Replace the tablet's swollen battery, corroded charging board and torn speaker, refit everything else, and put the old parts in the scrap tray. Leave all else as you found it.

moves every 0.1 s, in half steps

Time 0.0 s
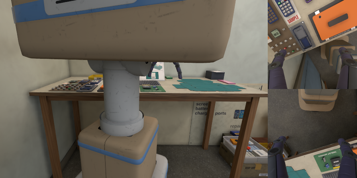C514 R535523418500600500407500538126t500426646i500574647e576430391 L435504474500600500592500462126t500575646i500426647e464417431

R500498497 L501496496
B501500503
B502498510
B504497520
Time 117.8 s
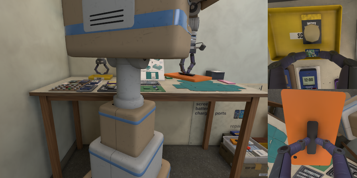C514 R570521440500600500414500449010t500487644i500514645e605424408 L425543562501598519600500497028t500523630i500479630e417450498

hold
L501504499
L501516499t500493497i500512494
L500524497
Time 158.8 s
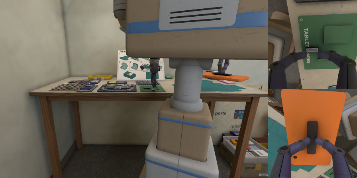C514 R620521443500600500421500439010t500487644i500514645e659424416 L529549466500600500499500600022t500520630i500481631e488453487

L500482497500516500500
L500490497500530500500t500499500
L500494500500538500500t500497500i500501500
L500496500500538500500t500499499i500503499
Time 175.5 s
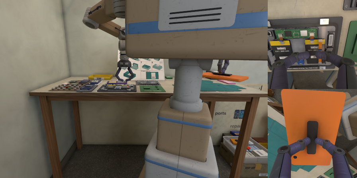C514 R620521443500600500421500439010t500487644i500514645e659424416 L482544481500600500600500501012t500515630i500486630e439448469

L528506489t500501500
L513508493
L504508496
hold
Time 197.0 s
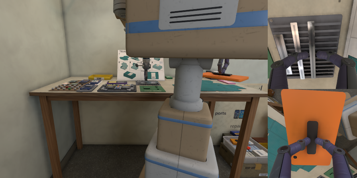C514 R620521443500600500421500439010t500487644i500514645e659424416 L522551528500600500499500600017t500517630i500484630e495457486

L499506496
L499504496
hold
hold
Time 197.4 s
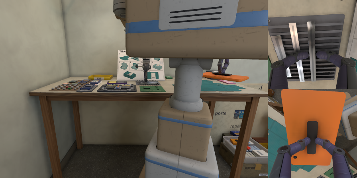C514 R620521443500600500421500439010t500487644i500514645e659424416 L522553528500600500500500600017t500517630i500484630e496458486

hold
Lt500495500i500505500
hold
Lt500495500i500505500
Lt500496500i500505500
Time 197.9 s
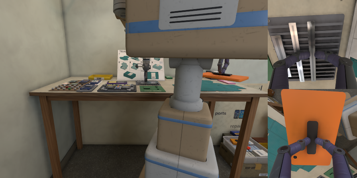C514 R620521443500600500421500439010t500487644i500514645e659424416 L522553528500600500500500600009t500513630i500487631e496458486

Lt500500499i500503499
Lt500498497i500506496
hold
Lt500496498i500506497
L500494494t500495498i500507497
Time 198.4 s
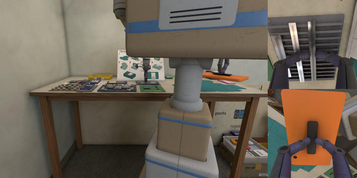C514 R620521443500600500421500439010t500487644i500514645e659424416 L522553528500600500500500600008t500513630i500489630e496458486

hold
L499492496t500494497i500509496
L499490496
L499486496t500493496i500510494
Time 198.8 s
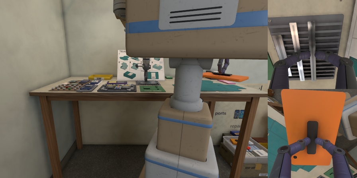C514 R620521443500600500421500439010t500487644i500514645e659424416 L522552528500600500500500600008t500513630i500488631e495457486

L499482496i500511493
L496476490
L487468481t500491495i500513492
L472464466
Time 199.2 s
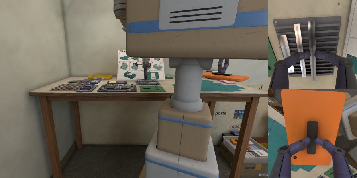C514 R620521443500600500421500439010t500487644i500514645e659424416 L521549527500600500500500600008t500513631i500488631e491454487

L454470444
L441478432
L436486426
L431492422
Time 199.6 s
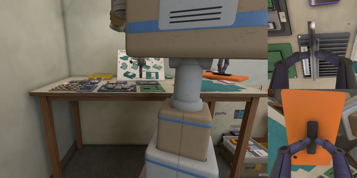C514 R620521443500600500421500439010t500487644i500514645e659424416 L509543513500600501499499600008t500513631i500488631e469450485

L433496420
L433498420
L433498420
L434498422
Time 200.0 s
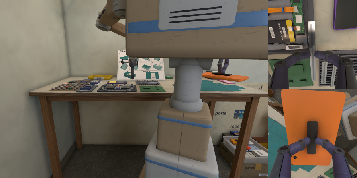C514 R620521443500600500421500439010t500487644i500514645e659424416 L494543497500600501499499600008t500513631i500488631e450450477

L436498423
L433498423
L433498423
L437502424
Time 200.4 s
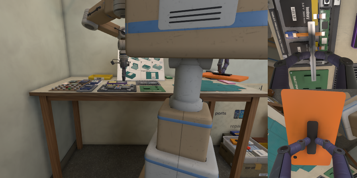C514 R620521443500600500421500439010t500487644i500514645e659424416 L479543481500600501500499600008t500513631i500488631e434451464

L438506429
L451512442
L466516460
L482516479
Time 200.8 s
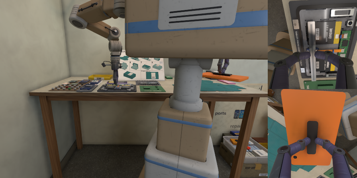C514 R620521443500600500421500439010t500487644i500514645e659424416 L468546468500600501500499600008t500513631i500488631e425450452

L493516490
L499512496
hold
hold
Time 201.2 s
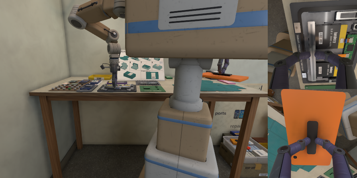C514 R620521443500600500421500439010t500487644i500514645e659424416 L467549467500600500500500600008t500513631i500488631e425451452

hold
hold
L503496500
L504496501
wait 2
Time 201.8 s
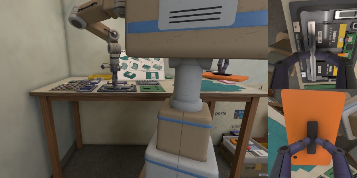C514 R620521443500600500421500439010t500487644i500514645e659424416 L468549468500600500500500600008t500513631i500488631e425451452

L503498497
hold
hold
L500498497
L500502497500498500500
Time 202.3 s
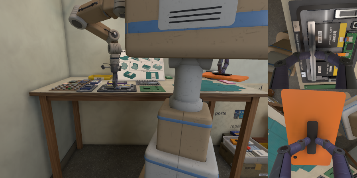C514 R620521443500600500421500439010t500487644i500514645e659424416 L468549468500600500500500600008t500513631i500488631e425451452

L500504497
L500504497
L500506497
L501508496
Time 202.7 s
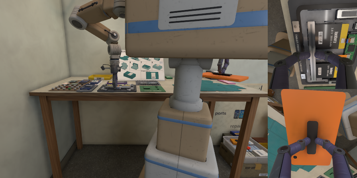C514 R620521443500600500421500439010t500487644i500514645e659424416 L468551468500600500499500600008t500513631i500488631e425451453

L501512496
L500516497
L500514497
hold
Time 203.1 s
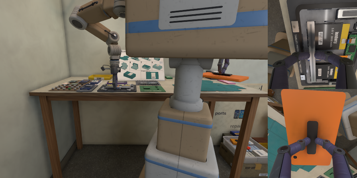C514 R620521443500600500421500439010t500487644i500514645e659424417 L468552468500600501499499600009t500513629i500487629e426452453

L501512496
hold
L501510496t500494498i500511496
L501504496t500498499i500504499
L501500496t500501500i500499500
L501496496t500502500i500498500
L501492496
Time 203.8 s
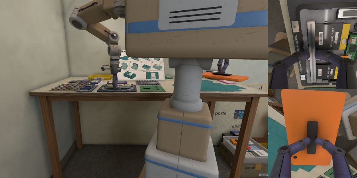C514 R620521443500600500421500439010t500487644i500514645e659424417 L468552468500600500499500600010t500514628i500487629e426452453

L501486499
L503480500t500502501i500498501
L510474504
L518470513i500498501
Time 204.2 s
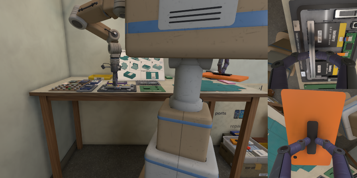C514 R620521443500600500421500439010t500487644i500514645e659424416 L468549468500600500499500600014t500516629i500485629e425451453

L536470531t500501501i500499501
L553476549e547494566
L564484557
L567490563
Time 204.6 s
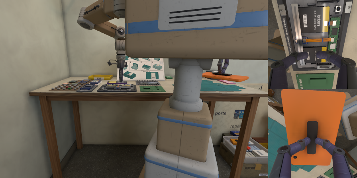C514 R620521443500600500421500439010t500487644i500514645e659424416 L479544478500600500499500600017t500517630i500484630e434450464

L569494562
L569496562
L570496563
L567498560
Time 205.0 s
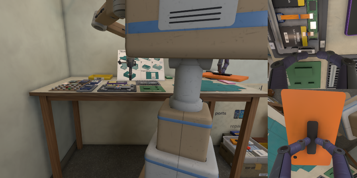C514 R620521443500600500421500439010t500487644i500514645e659424416 L492543490500600500499500600017t500517630i500484630e449450476

L569498562e582496543
L569496562
L570496563
L570498563
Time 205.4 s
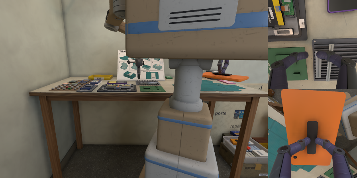C514 R620521443500600500421500439010t500487644i500514645e659424416 L509543506500600500499500600017t500517630i500484630e466450484

L563504556
L557510550
L542516537
L525518523
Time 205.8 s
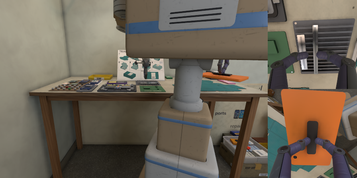C514 R620521443500600500421500439010t500487644i500514645e659424416 L521546517500600499499501600017t500517630i500484630e483452487

L511514509
L503510500
hold
hold
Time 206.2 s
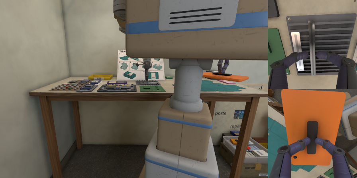C514 R620521443500600500421500439010t500487644i500514645e659424416 L522549519500600500499500600017t500517630i500484630e486454487

hold
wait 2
L497498497
L496498496
hold
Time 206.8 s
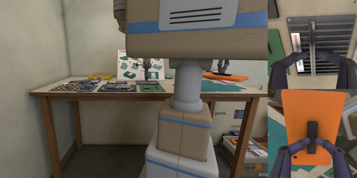C514 R620521443500600500421500439010t500487644i500514645e659424416 L522549519500600500499500600017t500517630i500484630e486454487

hold
hold
L500504497
L500512497
L500514497
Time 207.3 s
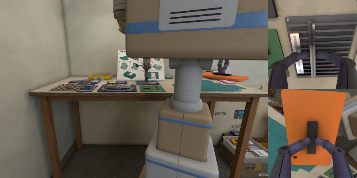C514 R620521443500600500421500439010t500487644i500514645e659424416 L522551519500600500499500600017t500517630i500484630e486455487

L500510497
L500508497
L500504497
hold
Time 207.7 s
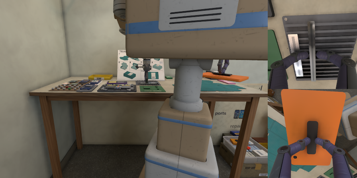C514 R620521443500600500421500439010t500487644i500514645e659424416 L522553519500600500499500600017t500517630i500484630e487457487

hold
Lt500494500i500505500
hold
Li500505500
Lt500497500i500505500
Lt500499498i500504497
